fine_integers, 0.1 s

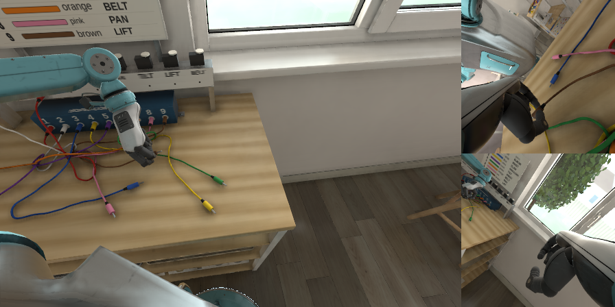R 433 -303 255, 16 23 -96, 76 59 27, 10, tips 17 29 106, 18 65 107, 6 44 74. L 389 333 35, 18 -21 -96, 76 65 0, 0, tips 18 -35 106, 18 -57 108, 7 -43 64. Base. Camera 184 28 446, 56 23 -79, 38 -92 0
43263,-30289,25503,13261,27657,4345,1033,1725,2895,10603,1805,6484,10742,624,4374,7375,38922,33324,3519,12001,26211,-1730,20,1782,-3467,10577,1846,-5652,10806,669,-4323,6442,0,0,0

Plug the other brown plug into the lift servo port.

43263,-30285,25502,13261,27657,4342,1084,1718,2887,10597,1801,6481,10734,624,4391,7335,38918,33322,4118,12009,26229,-1759,0,1820,-3984,10303,1947,-4973,10462,669,-4423,6342,-5,4,2
